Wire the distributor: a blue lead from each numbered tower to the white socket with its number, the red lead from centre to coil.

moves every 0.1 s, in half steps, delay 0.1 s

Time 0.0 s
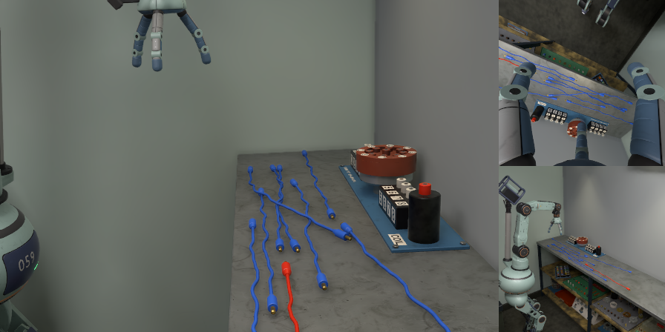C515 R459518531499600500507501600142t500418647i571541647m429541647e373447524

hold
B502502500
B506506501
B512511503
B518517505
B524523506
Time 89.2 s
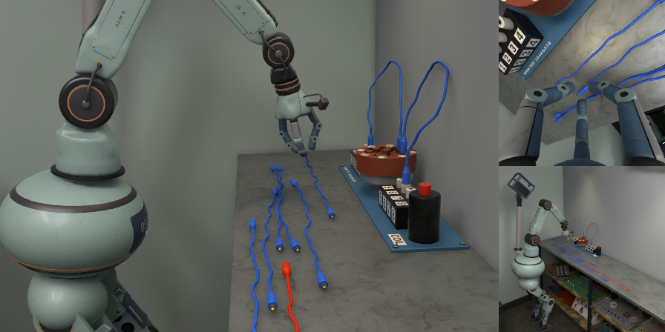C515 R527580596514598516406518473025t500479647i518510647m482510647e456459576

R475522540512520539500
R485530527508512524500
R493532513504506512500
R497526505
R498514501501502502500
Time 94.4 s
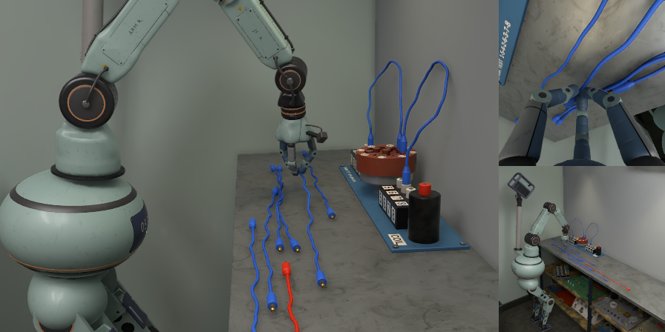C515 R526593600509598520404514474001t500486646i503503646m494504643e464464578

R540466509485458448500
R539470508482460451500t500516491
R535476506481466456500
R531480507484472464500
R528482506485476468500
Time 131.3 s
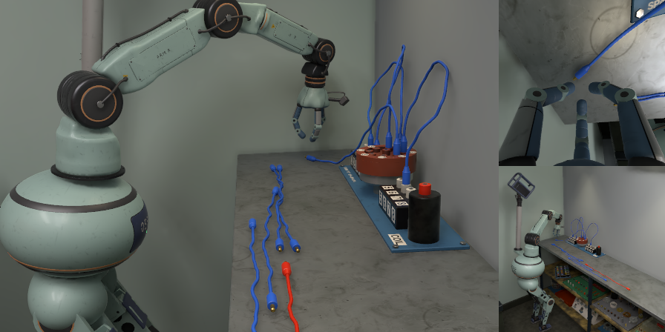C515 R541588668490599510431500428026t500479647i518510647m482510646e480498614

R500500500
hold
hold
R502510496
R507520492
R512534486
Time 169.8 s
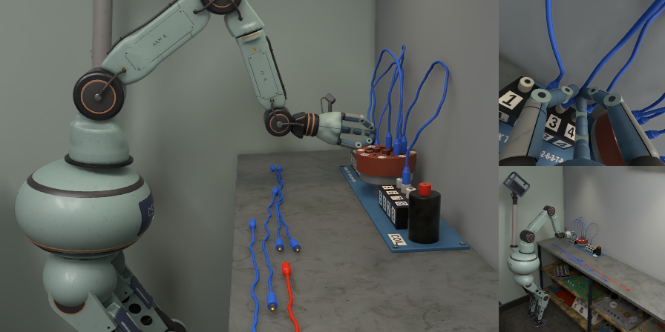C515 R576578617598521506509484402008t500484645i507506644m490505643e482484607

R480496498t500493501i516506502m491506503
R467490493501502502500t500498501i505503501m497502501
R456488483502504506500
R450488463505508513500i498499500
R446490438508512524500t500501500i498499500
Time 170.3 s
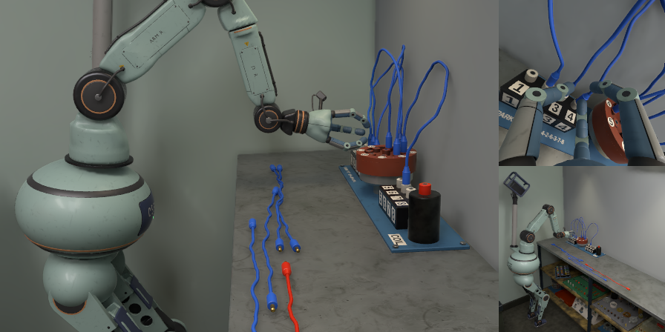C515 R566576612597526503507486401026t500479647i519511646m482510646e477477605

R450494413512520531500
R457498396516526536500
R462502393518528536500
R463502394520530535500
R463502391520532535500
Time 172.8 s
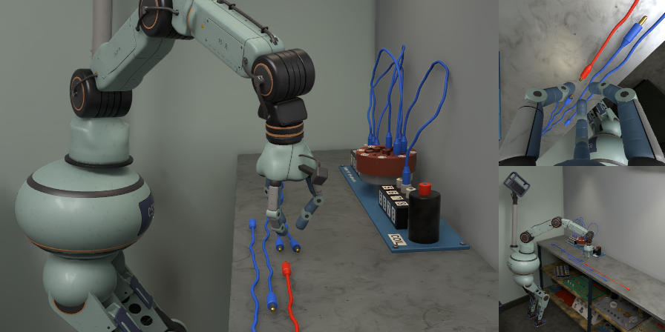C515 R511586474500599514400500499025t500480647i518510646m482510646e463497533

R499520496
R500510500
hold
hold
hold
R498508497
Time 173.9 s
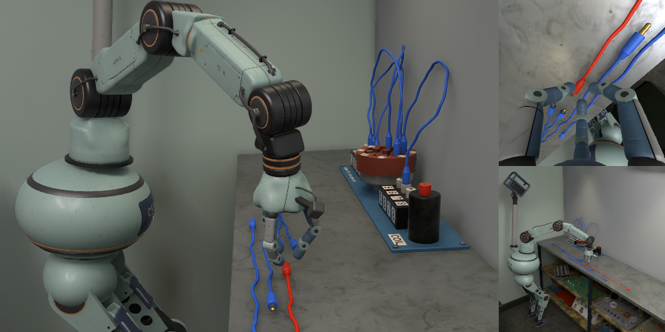C515 R509598470500599514400500500025t500480647i518510646m482510646e463505529

R498534497
R498528501
R500518503
R500510500
hold
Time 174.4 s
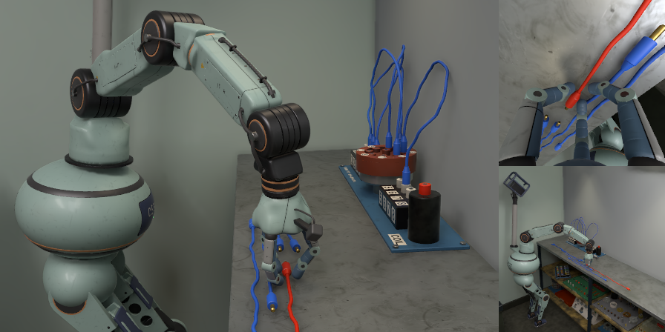C515 R509604470500599514400500500024t500480647i517510645m482510646e464508528

hold
Ri502501502
Ri503501502
Rt500505500i499499502m504498500
Ri498499501
Rt500505500i498498501m504498500
Rt500505500i497498501m505497500
Rt500500499m500499500
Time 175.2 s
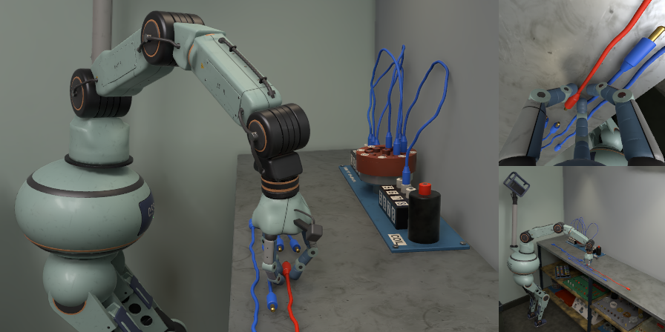C515 R509604470500599513400500500016t500484647i513508646m485509647e464508528

Rt500499500i497498501
Ri497498501m499500499
Ri497498501
Ri497498501
Ri496498501
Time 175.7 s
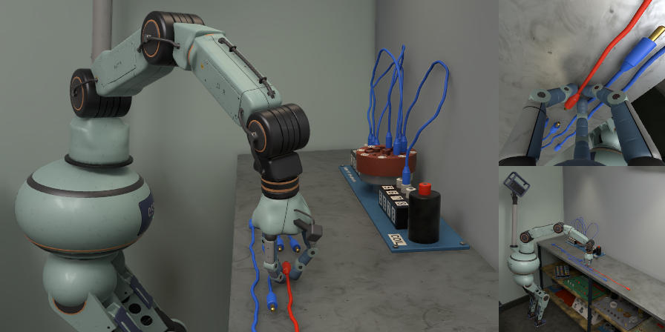C515 R509604470500599514400500500013t500484647i508505646m485509647e464508528

Ri496498500
Ri496497500
Ri496497500
Ri495497500
Rt500509496i491495494m509494495
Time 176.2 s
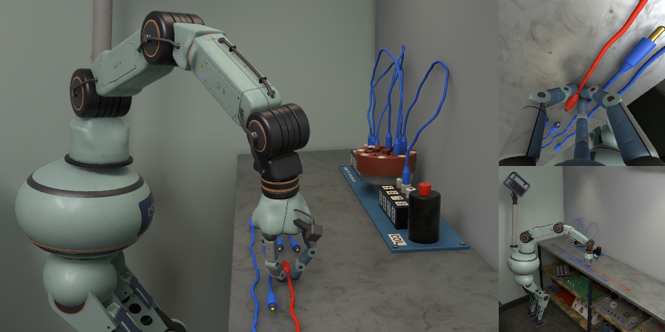C515 R509604470500599514400500500010t500483647i504502647m485509647e464508528

Rt500523488i476486479m525485483
Rt500534478i465480461m536479469
Rt500535475i463478455m533481468
Ri463477455m531482470
hold
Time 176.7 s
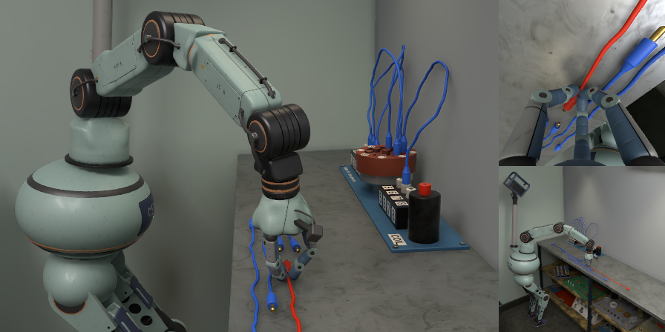C515 R509604470500599514400501500000t500486646i502503646m494504642e464508528

hold
R500496503
R500486503
R499470506500498500500t500532477i464478459m528483473
R498460514500498503500t500527483i469481469m523486481
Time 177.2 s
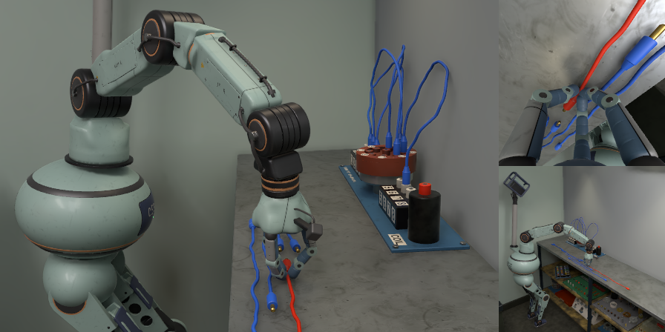C515 R509603470500599514400500500000t500486646i502503646m494504642e463506529

R497458538500494503500t500521487i475484477m517490487
R495460565500490503500t500517491i480487483m512493492
R490468591498486504500
R489476613497482502500t500519490i478486481m515491490
R490480617496480501500t500522487i474483476m519489486
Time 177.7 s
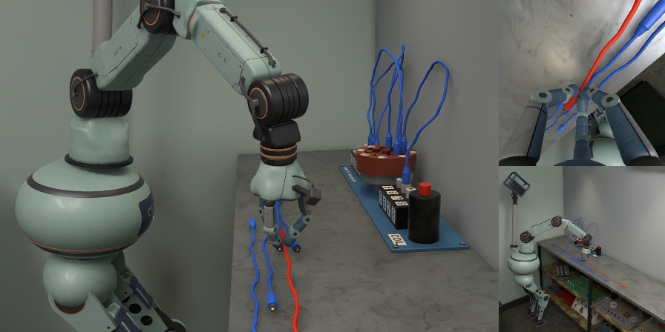C515 R508593487497599512400498490001t500486646i502503647m493504642e463486542

R490482614493478501500t500499500i501499500m497501504
R491482616490474497500
R494480622489470493500m498501504
R496478628487466490500m503499501
R497476626486464488500m505498500
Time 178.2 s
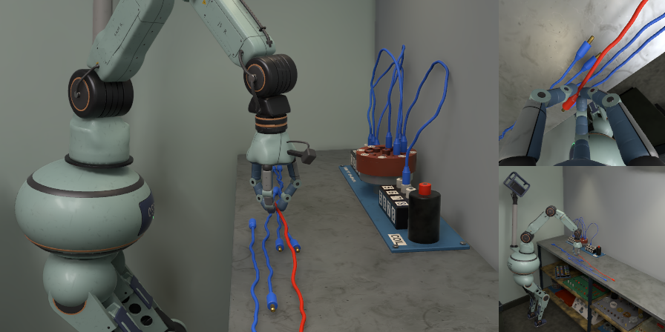C515 R506587519499600502406500466006t500483647i503503647m489506647e458466566

R502476623485460484500m506497500
R506476622484458480500m506497499
R510474619482456474500m507496499
R515470617481454469500m508495498
R526468614483452465500t500504498i495496497m508496495
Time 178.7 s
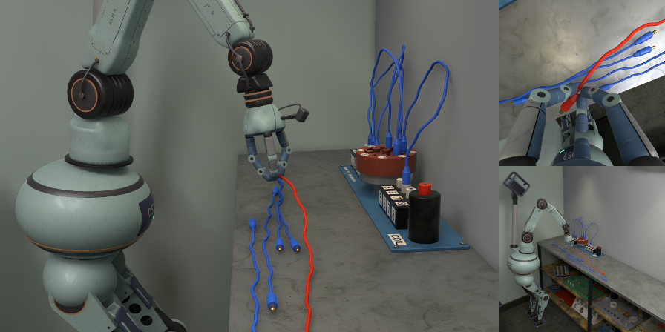C515 R509580552521597487427507432005t500483647i504503647m492504649e443453587

R535468607482450461500t500518491i479487484m524487482
R546468598483452455500t500530481i466480466m537479463
R556466588484456454500t500536475i460477454m541477453
R566466575484462454500
R577466559485468451500
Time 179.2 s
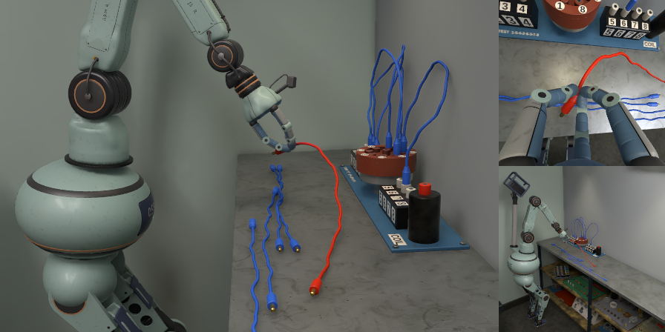C515 R522571578561578489468512406001t500486646i504503647m495503647e436450594

R588466535486474450500
R596466516486478450500
R602470497486484453500
R603472483486488453500
R603478470487492454500
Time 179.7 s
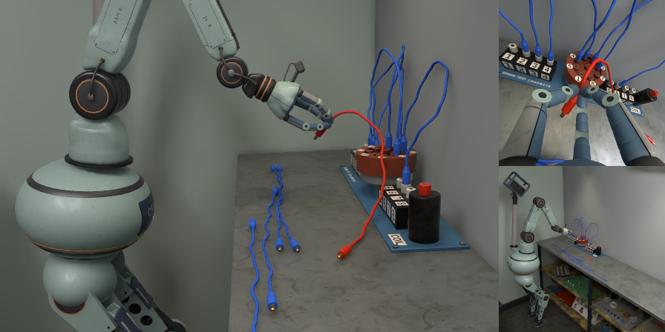C515 R548560585590543496493506400001t500486646i504503647m495503647e453458592

R601486464488496456500
R591498470490498465500
R574512478494500477500
R553522484497500487500
R535528490
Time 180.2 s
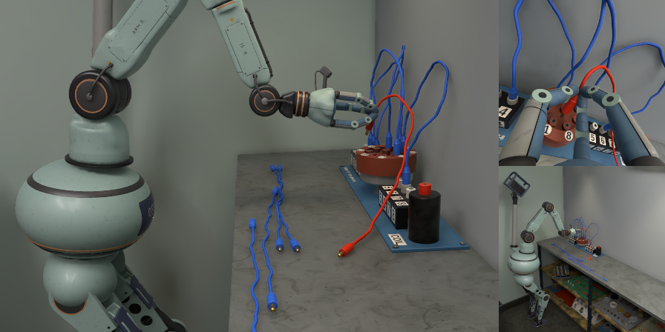C515 R571558579599514498498499400001t500486646i504503647m495503647e472472588

R519522495
R507514499
R502506499
hold
hold
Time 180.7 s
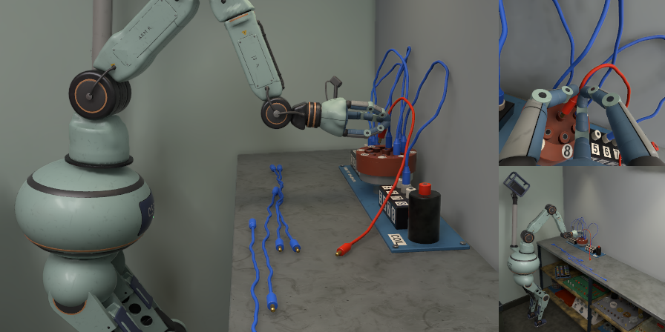C515 R575562578599513498498499400001t500486646i504503647m495503647e476476587

hold
hold
R500502500498500494500
R500504500497500487500
R502508499497500480500
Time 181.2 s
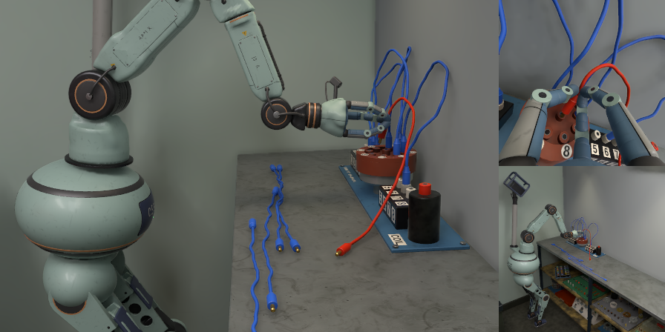C515 R575563578599510497498498400001t500486646i504503647m495503647e477478587

R502510499497500474500
R500510497497500474500
R499508498497500477500
R499504498498500484500
R500502500
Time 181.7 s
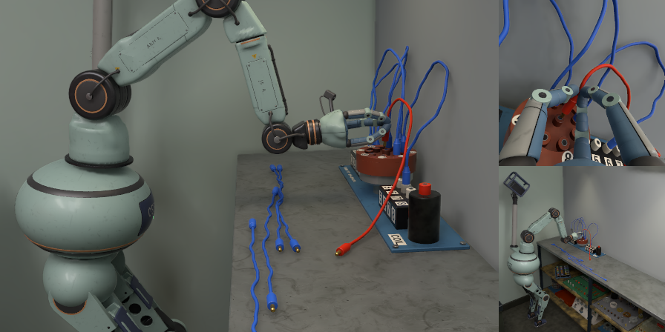C515 R575564577599489498497496400001t500486646i504503647m495503647e486489585

hold
R500500500499500498500
hold
hold
hold
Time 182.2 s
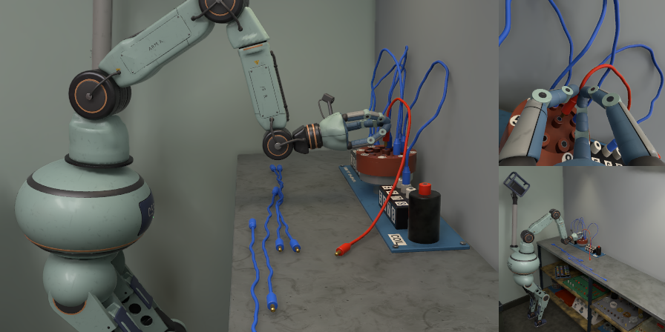C515 R575564577599487498497495400001t500486646i504503647m495503647e486489585

hold
R497500502502500499500
R494500505
R495504504502500499500
R500508500
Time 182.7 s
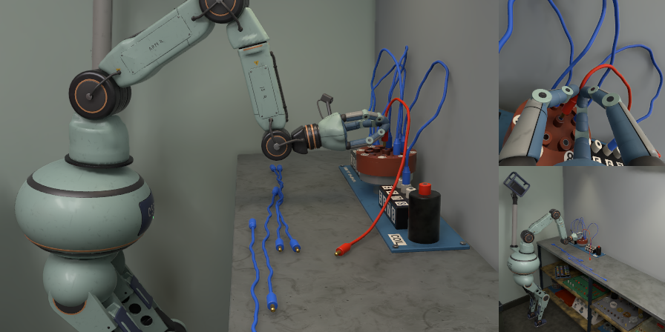C515 R574564578599486497497496400001t500486646i504503647m495503647e486490586

R506510498
R508510497
R504512499t500533476
R500514500
R498512501
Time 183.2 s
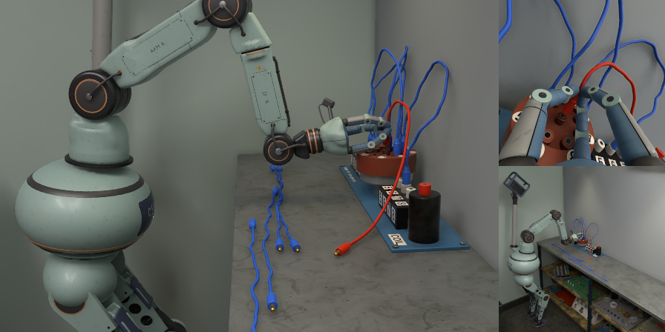C515 R575567578599485497497497400001t500486646i504503647m495503647e488493585

R500514500
hold
hold
hold
R498502501i461477455m539477455
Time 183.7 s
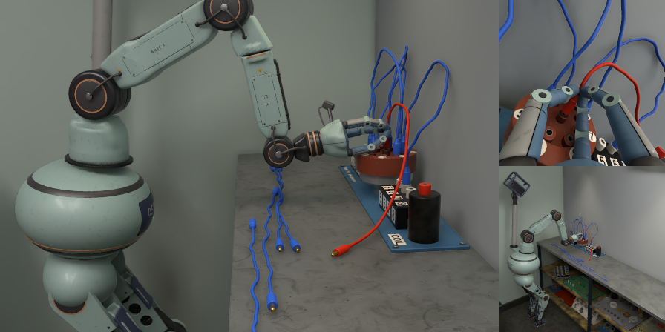C515 R575568578599485497497497400001t500486646i504503647m495503647e489494585

R500498500t500525484i470482470m530482470
R501496502t500508495i492495491m508495490
Rt500495500i511506499m490505499
R500498500t500493501i514507500m487506500
Rt500492502i516507502m487506501
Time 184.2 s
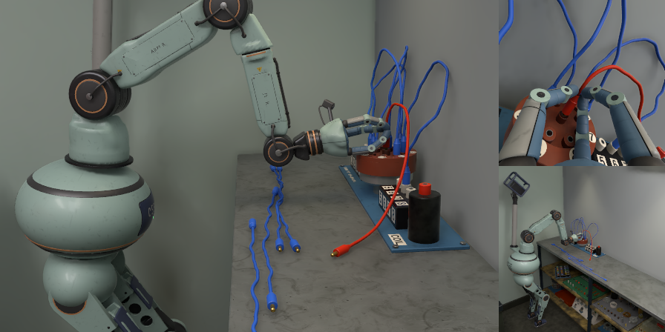C515 R575567578599486497497496400013t500483646i511507645m489507645e488493585

Rt500496501i509504501m489505501
Ri502501501
R493506498t500501500m492503501
R486508498
R476510498
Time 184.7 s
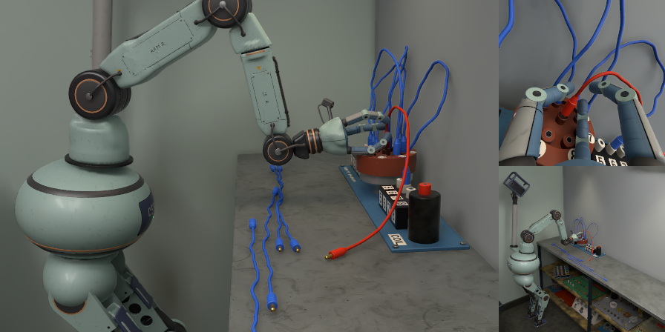C515 R574567578599486498497496400025t500479647i518510647m484511646e488492585

R469512499m492501502
R474512500
R484512500m491499502
R492512499
hold
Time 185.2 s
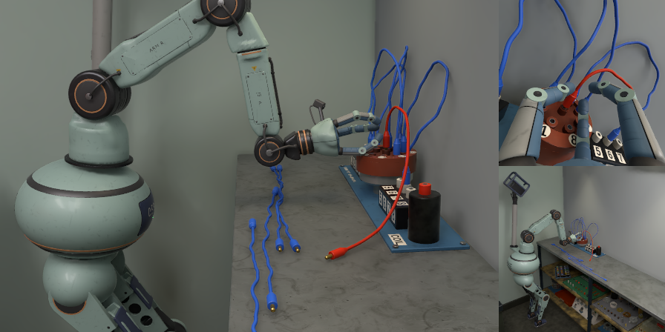C515 R569567578599486498497495400025t500480647i518510647m484512647e487491585

Rm490498501
R497510500
Rm490497501
Rm490497501
hold
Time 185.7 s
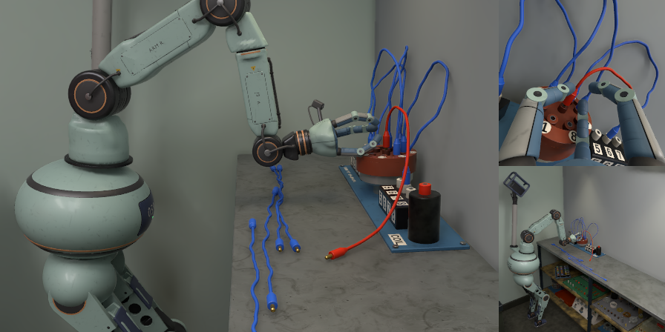C515 R569567578599486498497495400026t500480647i518510647m482512647e487491585

R501506502502500506500m491497501
R501504502503500513500m492497500
R501500502502500522500m492497500
R501498502502500529500m495497500
R501494502500502533500m498498500
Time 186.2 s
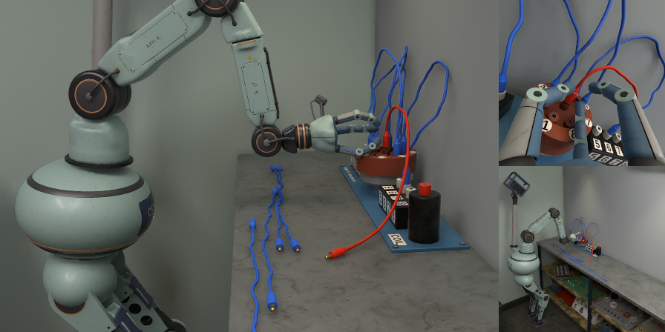C515 R569568578600502498498495400029t500480647i518510647m475508647e482483586

R501492502500502533500m504501500
R498494501500500526500m507502500
R498498501501500517500m507502500
R500500500
R502498499500500503500
